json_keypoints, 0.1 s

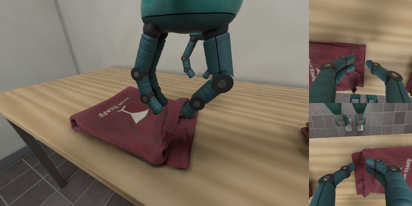R 323 75 141, 0 3 -100, 0 100 3, 24, tips 0 -21 146, 12 20 147, -12 20 147. L 552 66 137, -1 1 -100, 1 -100 -1, 24, tips 0 21 146, 12 -20 147, -12 -20 147. Base. Head 26 29. Camera 187 40 217, 79 38 -48, 43 -90 0
{"right": {"points": [323.4, 71.8, 260.5, 323.2, 52.8, 140.0, 323.0, 97.1, 141.1], "thumb": [0.0, -21.1, 145.6], "index": [11.5, 20.1, 146.7], "middle": [-11.5, 20.4, 146.7]}, "left": {"points": [553.9, 64.3, 257.0, 552.5, 43.5, 136.7, 552.1, 87.9, 137.3], "thumb": [0.0, 21.4, 145.8], "index": [11.5, -20.1, 146.8], "middle": [-11.5, -19.9, 146.8]}, "base": [0.0, 0.0, 0.000], "head": [0.450, 0.498]}

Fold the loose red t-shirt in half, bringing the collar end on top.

{"right": {"points": [323.6, 82.9, 266.6, 323.3, 61.5, 146.4, 323.1, 105.9, 146.7], "thumb": [0.0, -21.9, 145.7], "index": [11.5, 20.6, 147.0], "middle": [-11.5, 21.0, 147.1]}, "left": {"points": [554.3, 75.1, 263.0, 552.6, 52.2, 143.1, 552.2, 96.8, 142.9], "thumb": [0.0, 21.2, 145.7], "index": [11.5, -20.7, 146.4], "middle": [-11.5, -20.4, 146.2]}, "base": [0.0, -0.1, 0.000]}
